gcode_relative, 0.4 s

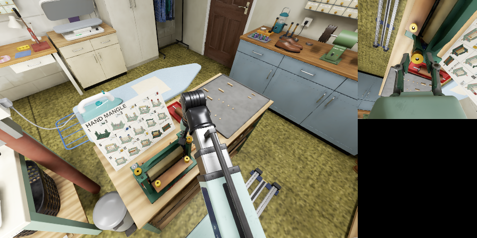R 268 472 216, 0 0 -100, -52 86 0, 39. Base. Head 50 50. Camera 4 229 778, 41 49 -77, 77 -64 0

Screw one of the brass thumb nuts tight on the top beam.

G91 G1 X0.0 Y0.0 Z0.0 A0.0 B0.0 C8.1 S39.1
